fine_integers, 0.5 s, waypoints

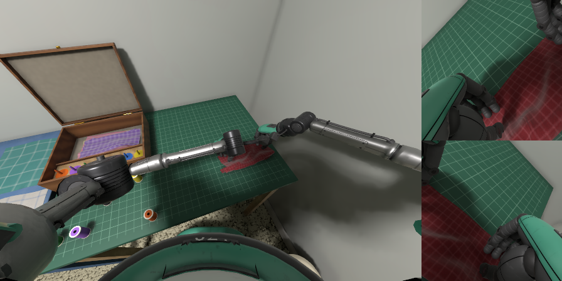R 492 -233 24, -10 -2 -99, 84 53 -10, 14, tips 15 32 125, 21 61 126, 4 61 125, -12 62 122, -28 64 109. L 426 -76 25, -12 -5 -99, -98 -14 13, 15, tips 15 -32 124, 21 -62 126, 4 -62 125, -13 -62 122, -27 -64 109. Base. Head 0 48. Camera 108 0 549, 61 0 -79, 0 -100 0
49221,-23265,2403,-14852,-26731,978,1371,1511,3224,12498,2088,6090,12559,388,6100,12524,-1236,6153,12194,-2797,6398,10915,42624,-7623,2540,22826,-19777,-910,1471,1525,-3196,12378,2133,-6174,12575,418,-6160,12535,-1281,-6168,12199,-2744,-6351,10891,0,0,0,-3,8395

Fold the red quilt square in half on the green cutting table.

48947,-23384,1670,-14847,-26754,958,1336,1511,3224,12398,2088,6083,12559,386,6090,12526,-1233,6136,12186,-2792,6418,10914,42338,-7719,1783,22838,-19789,-824,1467,1525,-3206,12480,2141,-6128,12548,415,-6144,12561,-1280,-6176,12197,-2743,-6358,10889,1,-15,-1,-8,8394
